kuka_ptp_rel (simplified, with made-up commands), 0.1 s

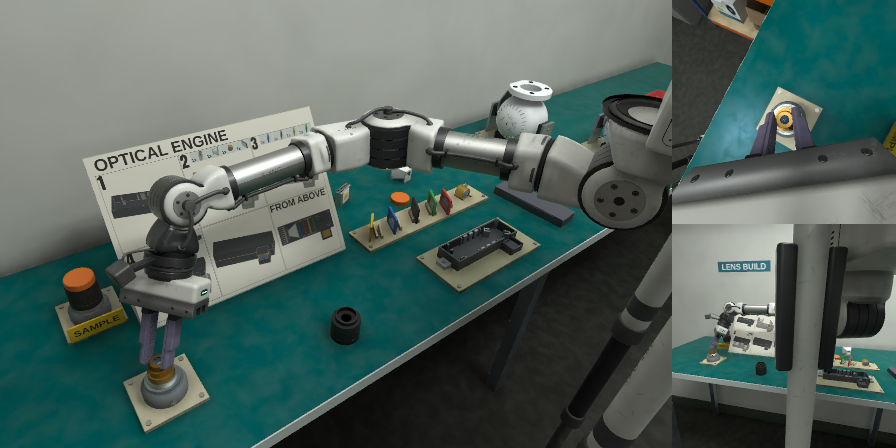R joints -2 86 -89 72 -74 65 -41, 692 492 84, -18 49 -86, 94 34 0, 22. Torso joints 610. Base. Camera 259 722 657, 43 -67 -60, -82 -57 5

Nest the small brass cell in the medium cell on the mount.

GRIP(32.8)
